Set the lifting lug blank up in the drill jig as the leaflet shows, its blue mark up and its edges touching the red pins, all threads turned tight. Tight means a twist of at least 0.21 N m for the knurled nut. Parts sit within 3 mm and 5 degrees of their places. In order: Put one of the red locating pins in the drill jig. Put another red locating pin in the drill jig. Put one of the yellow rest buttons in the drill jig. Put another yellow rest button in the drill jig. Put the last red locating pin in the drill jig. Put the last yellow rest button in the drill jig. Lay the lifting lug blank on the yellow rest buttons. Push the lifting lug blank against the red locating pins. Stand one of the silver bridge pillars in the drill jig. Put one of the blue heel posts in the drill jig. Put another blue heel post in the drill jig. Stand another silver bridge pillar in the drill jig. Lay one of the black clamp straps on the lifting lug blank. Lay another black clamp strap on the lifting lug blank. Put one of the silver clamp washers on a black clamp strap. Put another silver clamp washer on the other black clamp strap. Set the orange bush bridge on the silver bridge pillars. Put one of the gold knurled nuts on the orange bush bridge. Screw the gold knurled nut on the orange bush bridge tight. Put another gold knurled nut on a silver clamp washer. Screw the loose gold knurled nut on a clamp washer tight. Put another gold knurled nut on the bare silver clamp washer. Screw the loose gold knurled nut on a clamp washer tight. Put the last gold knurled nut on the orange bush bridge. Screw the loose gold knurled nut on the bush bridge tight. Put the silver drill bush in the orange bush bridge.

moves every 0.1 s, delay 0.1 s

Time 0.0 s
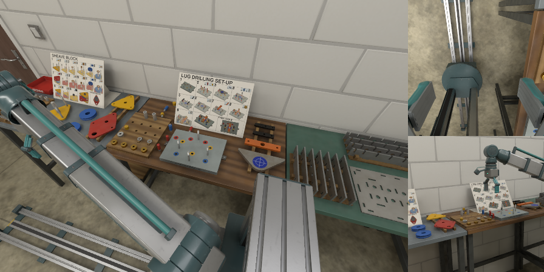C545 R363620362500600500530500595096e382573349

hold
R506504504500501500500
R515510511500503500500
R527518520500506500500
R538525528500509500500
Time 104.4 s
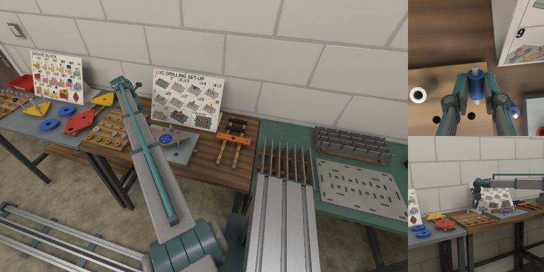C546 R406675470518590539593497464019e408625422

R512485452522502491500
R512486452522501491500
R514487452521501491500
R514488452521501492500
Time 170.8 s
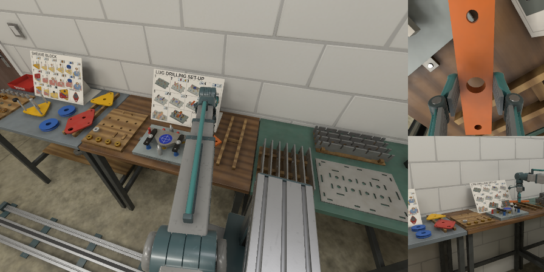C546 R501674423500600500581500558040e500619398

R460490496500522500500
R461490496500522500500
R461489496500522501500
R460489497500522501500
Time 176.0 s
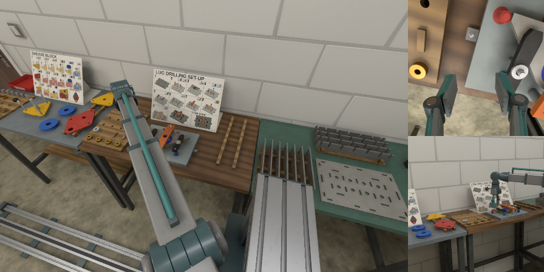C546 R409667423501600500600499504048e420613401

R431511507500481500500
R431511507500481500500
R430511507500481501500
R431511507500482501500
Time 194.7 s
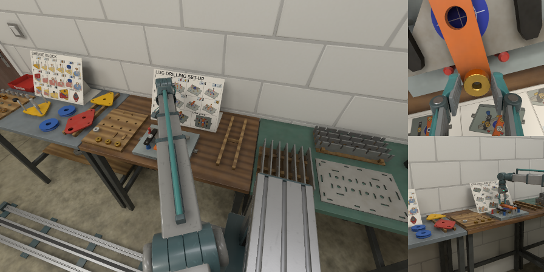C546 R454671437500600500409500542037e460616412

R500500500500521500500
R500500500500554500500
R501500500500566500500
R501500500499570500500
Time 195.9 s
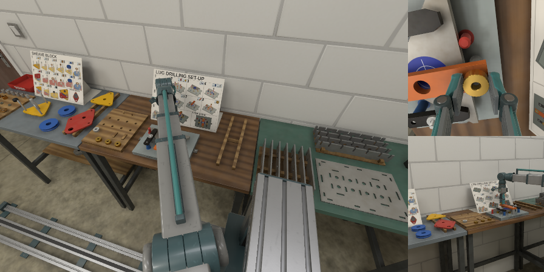C546 R454671437499600500552500585031e460616412

R501500500499570500500
R501500500499570500500
R501500500499570500500
R501500500500570500500
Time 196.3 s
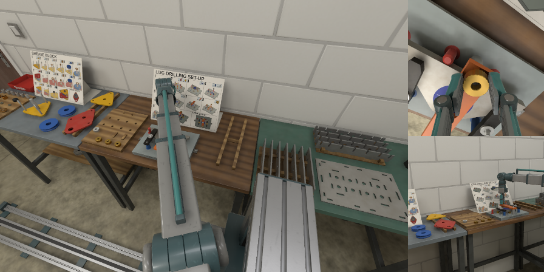C546 R454671437500600500600500509031e460616412

R501500500500571500500
R501500500500571500500
R501500500499570500500
R501500500499570500500
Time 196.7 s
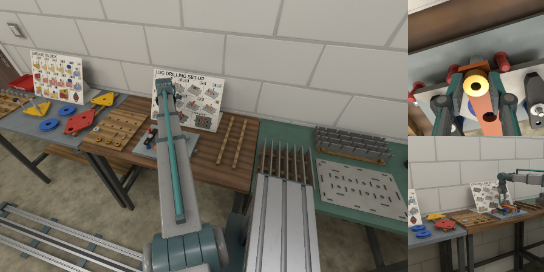C546 R454672437500600500580500440031e460616412

R501500500500570500500
R501500500500570500500
R501500500500570500500
R501500500499570500500
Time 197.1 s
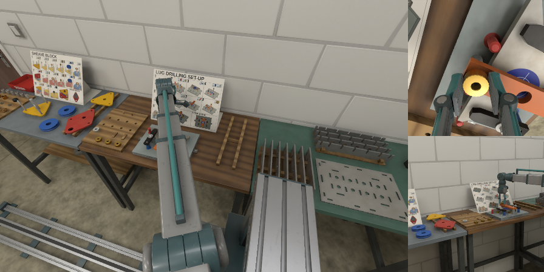C546 R454672437499600500498500400031e460616412

R501500500499570500500
R501500500499570499500
R501500500500566499500
R501500500500546499500
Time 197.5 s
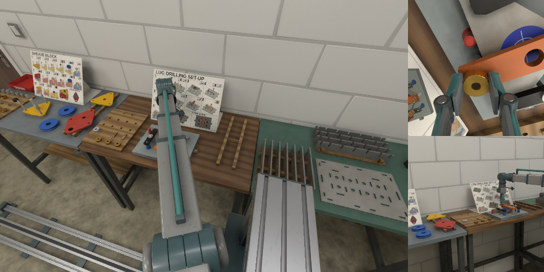C546 R454672437499600500432499427031e460617412

R501500500500524500500
hold
hold
hold
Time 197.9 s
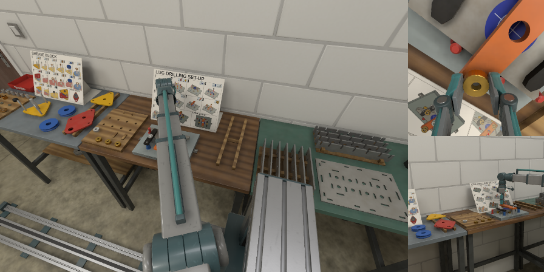C546 R454672437499600500408499460031e460617412

R501500500500477500510
R501500500500453500506
R501500500500436500500
R501500501500431500500
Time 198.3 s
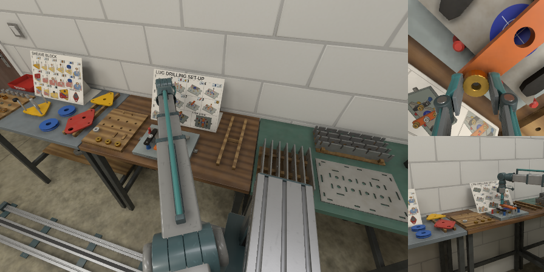C546 R454672437499600500419499442032e460617412

R500500500501430500500
R499500500501430500500
R499500500501430500500
R500499500500430500500
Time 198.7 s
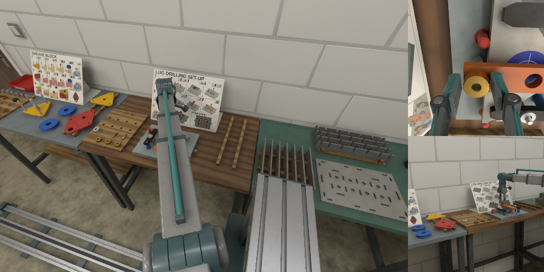C546 R454672437499600500489500401037e460617412

R500500500500431500500
R500500500500431500500
R500500500500431500500
R500500500500430500500
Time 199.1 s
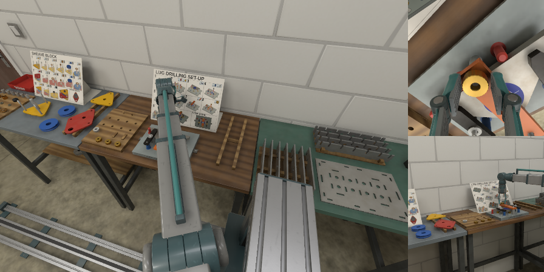C546 R454672437499600500566500425037e460617412

R500500500500430500500
R500500500500430500500
R500500500501430500500
R500500500501430500500
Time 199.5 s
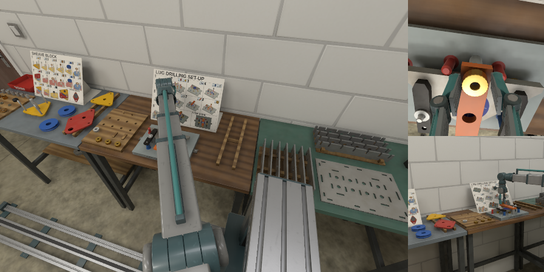C546 R454672437500600500600500499037e460616412

R500500500500431500500
R500500500500431500500
R500500500500431500500
R500500500500430500500
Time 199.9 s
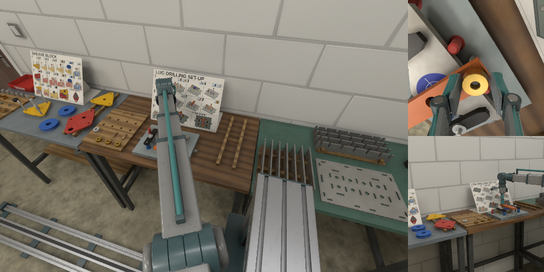C546 R454672437500600500568500573037e460616412

R500500500501430500500
R500500500501430500500
R500500500500430500500
R500500500500430500500
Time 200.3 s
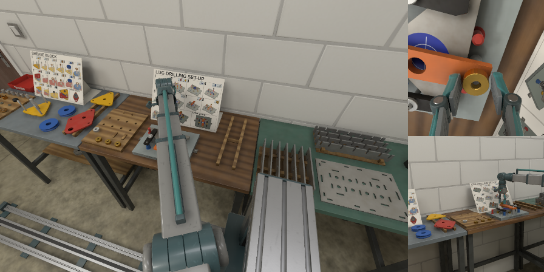C546 R454672437500600500481500598037e460616412

R500500500500431500500
R500500500500431500500
R500499500500431500500
R500500500500438500487
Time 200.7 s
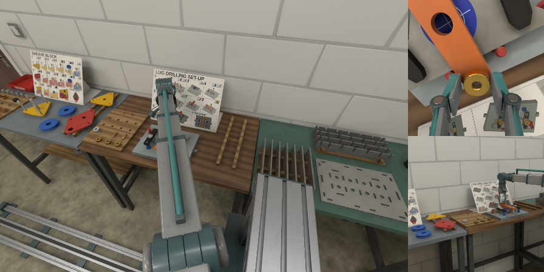C546 R454672437500600500415500552037e459616413

R500500500500476500500
R500500500500521500500
R501500500500554500500
R501500500500566500500
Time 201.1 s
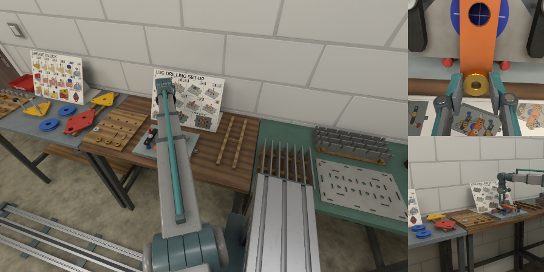C546 R454671437500600500404500527031e460616413

R501500500500569500500
R501500500500570500490
R500500500500570500500
R500500500500570500500
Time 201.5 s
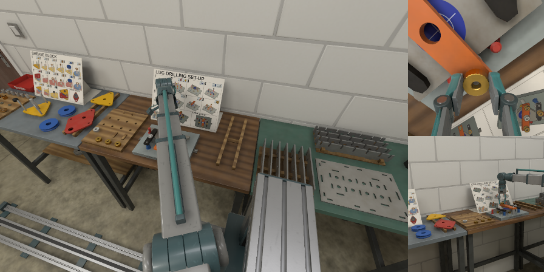C546 R454672437499600500452500588031e460616412

R500500500499570500500
R500500500499570500500
R501500500499570500500
R501500500499569500500
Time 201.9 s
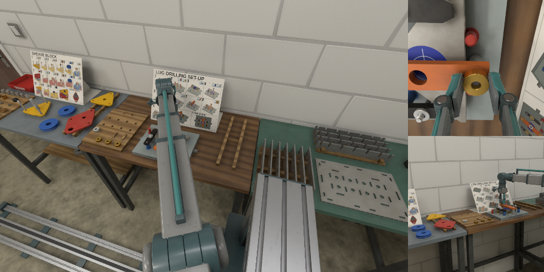C546 R454672437499600500534500594031e460616412

R501500500499569500500
R501500501499570500500
R501500501499570500500
R501500501500570500500
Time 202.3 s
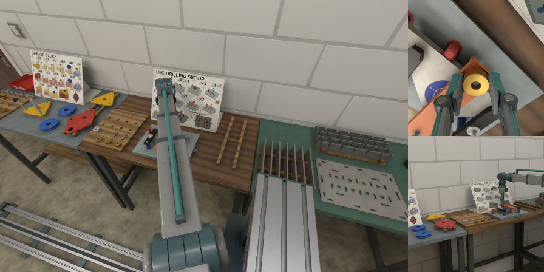C546 R454672437500600500592500539031e460617412

R501500501500570500500
R501500501500570500500
R501500501500570500500
R501500501500570500500
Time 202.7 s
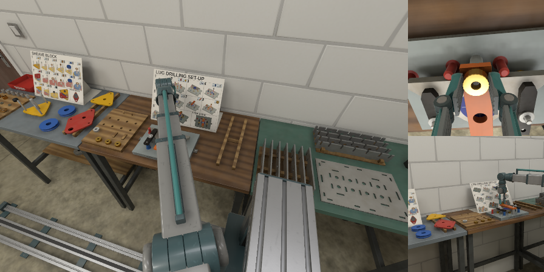C546 R454672437499600500590500457031e460617413

R501500501500570500500
R501500501500570500500
R501500500500570500500
R501500500499569499500
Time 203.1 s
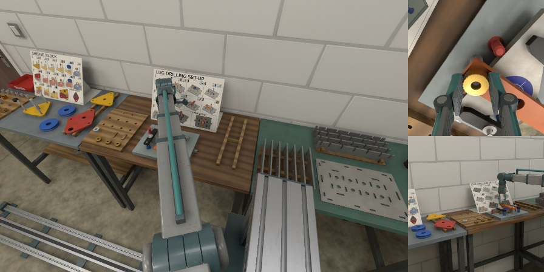C546 R454672437499600500529500404031e460617412

R501500500499569500500
R501500500499570500500
R501500500499570500500
R501500500499566500500
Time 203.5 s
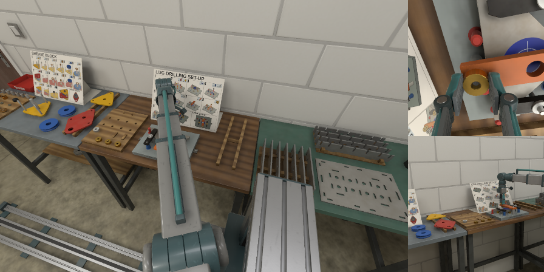C546 R454672437499600500449500414031e460617412

R501500500499547500500
hold
R501500500500508500500
hold
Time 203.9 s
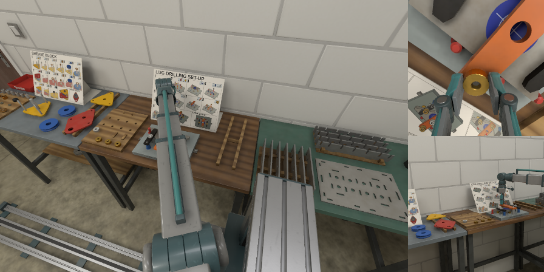C546 R454672437500600500409500459031e460617412

hold
R501500500500477500510
R501500500500453500506
R501500500500436500500
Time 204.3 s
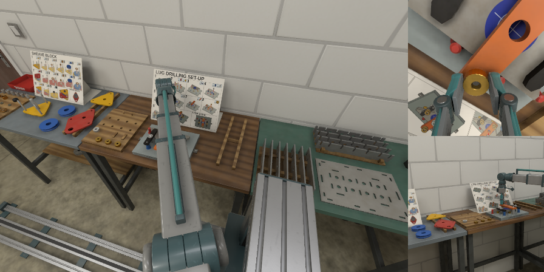C546 R454672437500600500410500456031e460617412

R500500500500431500500
R500500500500430500500
R500500500500430500500
R500500500500430500500
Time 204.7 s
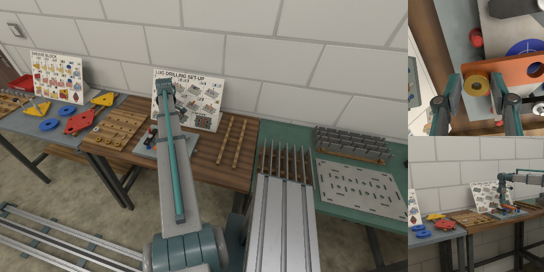C546 R454672437500600500478500402037e459617413

R500500500500430500500
R500500500500430501500
R500500500500431501500
R500500500500431500500
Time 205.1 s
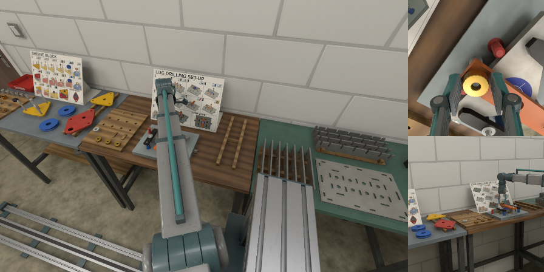C546 R454672437500600500549500413037e459617413

R500500500501431500500
R500500500501430500500
R500500500500430500500
R500500500500430500500
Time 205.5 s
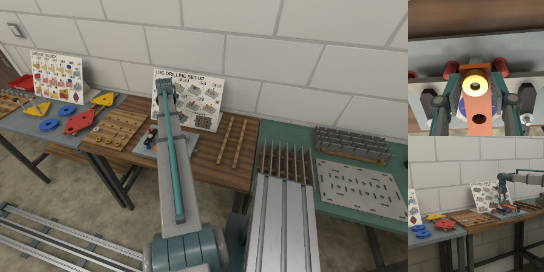C546 R454672437500600500599501488037e460617412

R500500500500430500500
R500500500500431500500
R500500500500431500500
R500500500500431500500
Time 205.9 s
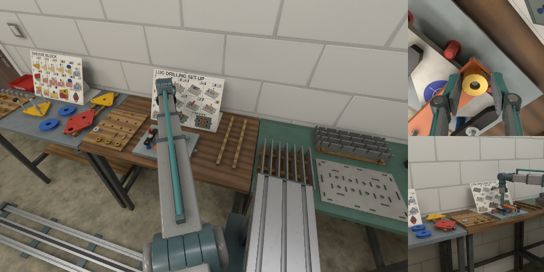C546 R454672437500600500575500566037e460617413

R500500500501430500500
R500500500501430500500
R500500500500430500500
R500500500500430500500
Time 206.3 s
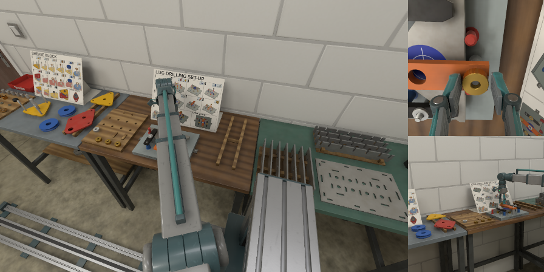C546 R454672437500600500512500599037e460617412

R500500500500430500500
R500500500500431500500
R500500500500431500500
R500500500500431500500
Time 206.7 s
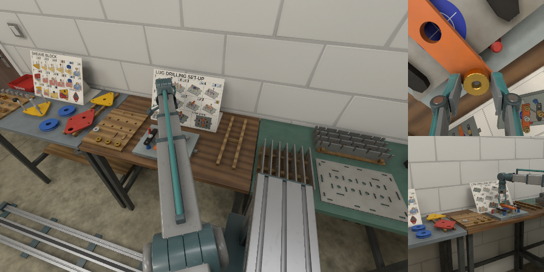C546 R454672437500600500427500568037e459617413

R500500500500438501483
R500500500500476501500
R500500500500520500500
R500500500500553500500
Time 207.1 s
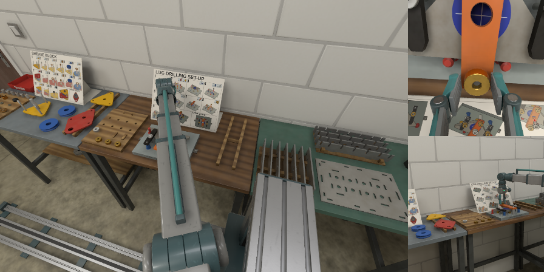C546 R454672437499600500402499517034e460617413

R501500500500565499500
R501500500500568500500
R501500500500569500500
R501500500500569500500
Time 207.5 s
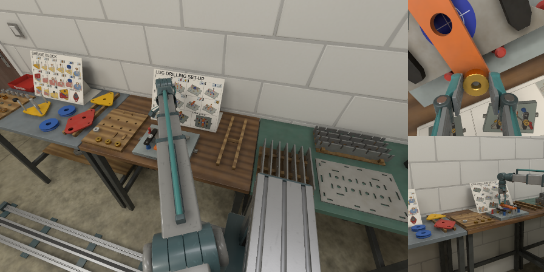C546 R454672437499600500442499582031e460617412

R501500500499569500500
R501500500499569500500
R501500500499569500500
R501500500499569499500
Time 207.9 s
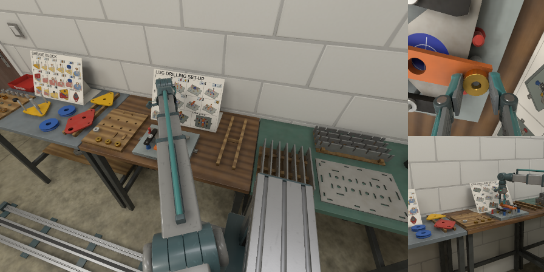C546 R454672437499600500511500599031e460617412

R501500500499569499500
R501500500499569500500
R501500500499568500500
R501500500499568500500
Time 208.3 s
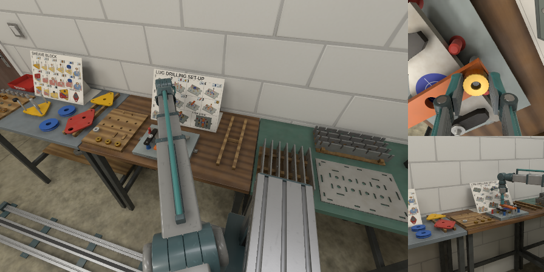C546 R454672437500600500586500551031e460617412

R501500500499569500500
R501500500500569500500
R501500500500569500500
R501500500500569500500
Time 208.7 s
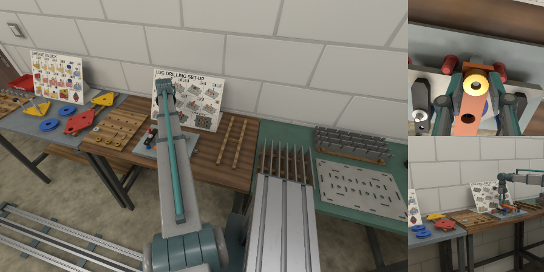C546 R454672437500600500598500482031e459617412

R501500500500567500500
R501500500500558500500
R501500500500548500500
R501500500500540500500
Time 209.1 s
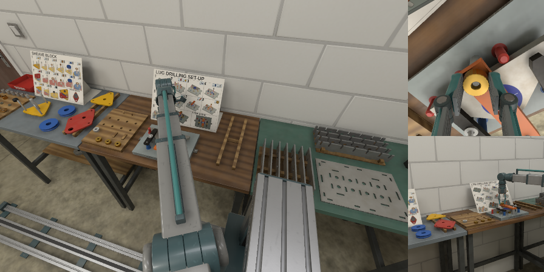C546 R454672437500600500550500414031e459617412

R501500500500537500500
R501500500500536500500
R501500500500536500500
R501500500500536500500
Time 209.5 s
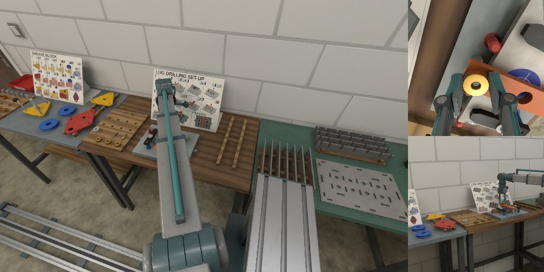C546 R454672437500600500513500401031e459617412

R501500500500536500500
R501500500499536500500
R501500500499536500500
R501500500499536500500
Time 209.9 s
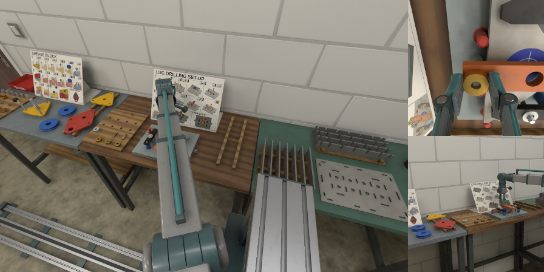C546 R454672437500600500470500405031e459617412

R501500500500536500500
R501500500500536500500
R501500500500536500500
R500500501500536500500
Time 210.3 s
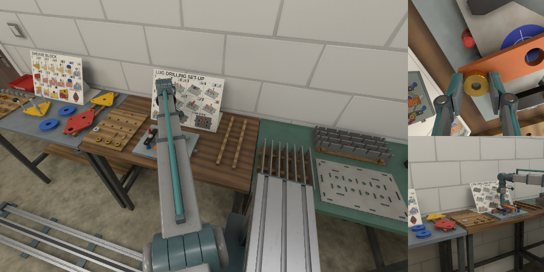C546 R454672436499600500429500430031e460617412

R500500501500534500500
R500500501500525500500
R500500500500492500500
hold
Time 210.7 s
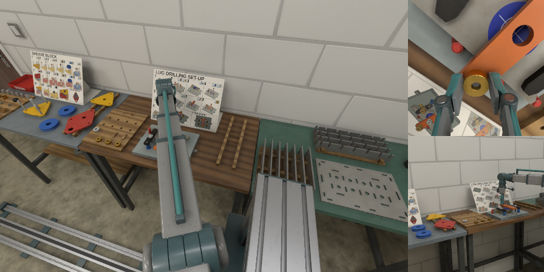C546 R454672437499600500410499456031e460617412

hold
hold
hold
R501500500500511500500
